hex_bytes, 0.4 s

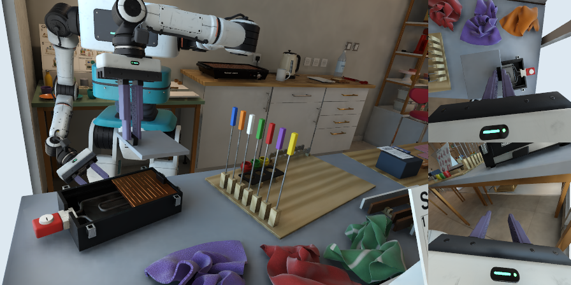R -309 565 828, 83 39 -39, -54 42 -73, 50. L -157 243 581, 9 96 -26, -78 -9 -62, 12. Base. Camera 1241, 4 38 92, 99 -11 0

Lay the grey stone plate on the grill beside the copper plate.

8008008008008008009BE639B28AF789A7E97E9FF0800800800
